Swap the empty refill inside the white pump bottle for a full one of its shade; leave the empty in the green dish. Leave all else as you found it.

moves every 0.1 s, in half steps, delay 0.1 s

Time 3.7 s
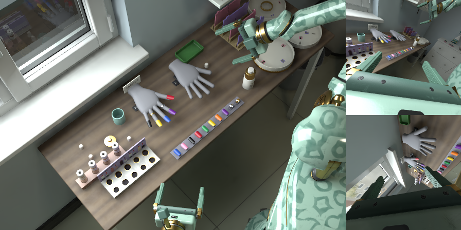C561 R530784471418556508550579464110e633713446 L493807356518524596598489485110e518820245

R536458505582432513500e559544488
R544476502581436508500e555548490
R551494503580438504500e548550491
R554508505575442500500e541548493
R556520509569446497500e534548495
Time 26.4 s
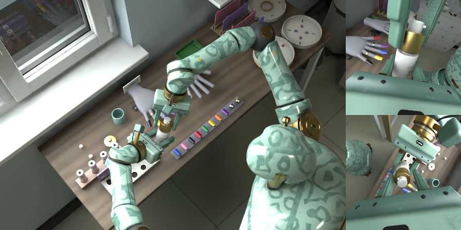C561 R478806407473590467405479522050e556761461 L482821408561546564573498432041e466774306

R500498500471598466500 L495498503509472511500
R501498499471598466500e504494498 L495496503509472511500
R501498499472600465500 L493496505509472511500
R503498500472600465500e501492496 L493498502509472511500
R501498499473598468500 L493498502509472511500
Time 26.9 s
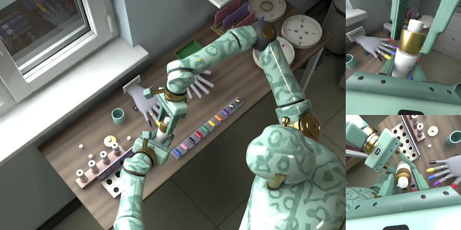C561 R479806407473590467453518586050e557759460 L480821409539545580587509452041e465771297

R500498500473598468500 L495496503509472511500
R501500501472598465500e501492496 L495496503508472509500
R503500500472598465500 L493496502508472509500
R501498499471600466500 L493496502509472511500
R501496499471600466500e504488493 L493496499509472511500e496510502
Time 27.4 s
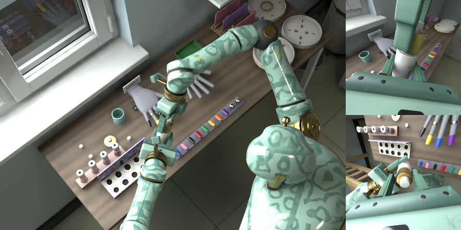C561 R478806408473590467556543571050e557757459 L478821410510540591596521480041e465770294

R503498500472598465500 L493496499509472511500
R501500501472598465500e502490494 L493496499509472511500
R501498499472600465500 L494496500509472511500
R501498499472598465500 L494496500508470512500
R500498500473596468500e505486491 L494496498508472509500
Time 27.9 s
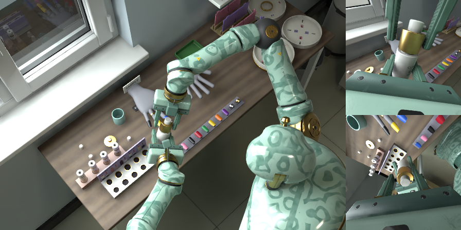C561 R479806407473590467596522483050e558753457 L476820410481532593595531508041e464773297

R501498501477584472500 L494494498508476509500
R503500500482566478500 L496494499506482508500
R501498499489538488500 L500496500503490505500
L501498499501496501500
hold
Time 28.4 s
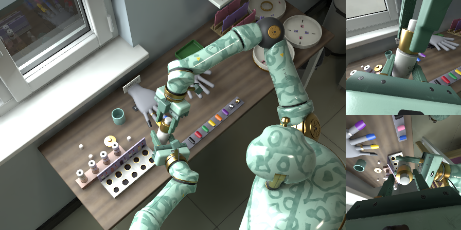C561 R478806407472590467565493424050e560749454 L475820410462525589589537528041e464776303

R501500499500500500500
hold
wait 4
R503498497 L503496500
hold
hold
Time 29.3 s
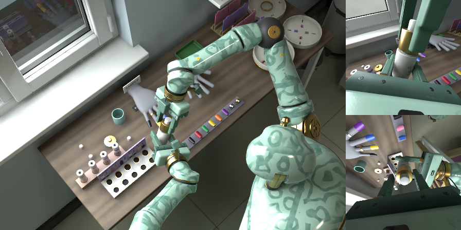C561 R478806407472590467565492424050e560749454 L475820410461525589589537528041e464776303

hold
R500498500500500500460
R500498500500500500460
R503498500500500500460
R503500500500500500490
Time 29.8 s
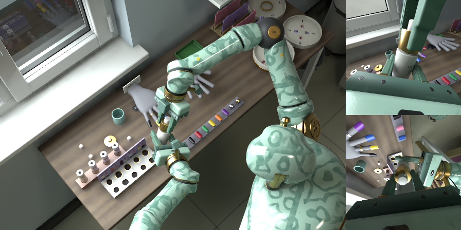C561 R478806407473590467565492424038e559749454 L475820410461525589589537528042e464776303

R501500499504486504490 L503498500499504499500
R501498499512460513490 L504498498497512497500
R501498499518434524500e495516512 L506498500494518495500
R500498500524414530500 L508500499494524492500
R500498500527404532500 L510500501492528491500
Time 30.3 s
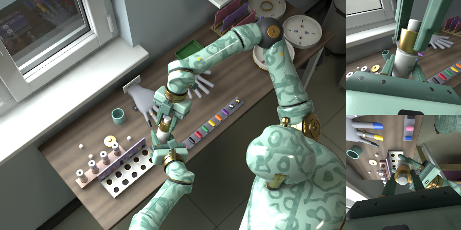C561 R479805407472590467587509452038e559751456 L475820410471529591592534518041e464774300

R500498500529400534500e494518510 L510500498492530491500
R500498500530400535500 L513500498491530492500
R500498500530400535500 L513500498493530493500
R500498500530402535500e493512505 L514500496493530493500
R497498500529402534500 L514500496490530494500
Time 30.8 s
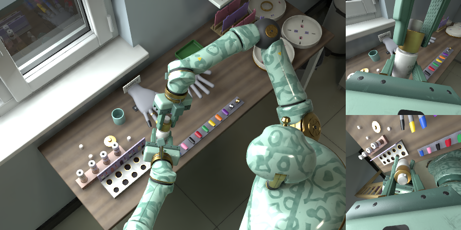C561 R479805407472590467579541545038e558755458 L477820410499537593597524491042e465771294

R496498502529402534500 L514500499490530494500
R497496500530400535500e493512505 L515500498493532493500
R499496499529400536500 L517500496493532493500
R497498500528400535500 L515502498491530492500
R497496500526400537500 L515500498491530492500
